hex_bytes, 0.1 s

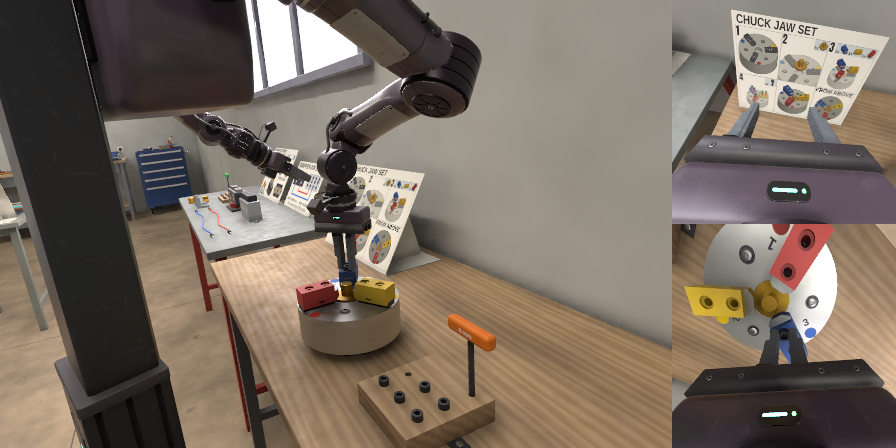R -9 310 839, 0 100 0, -89 0 46, 13. L -124 172 1238, 70 57 43, 53 0 -85, 70. Base. Camera 1232, -3 26 97, 99 10 0

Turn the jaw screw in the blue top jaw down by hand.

8018008007FC7F5964C008008008008008008005D4800800800
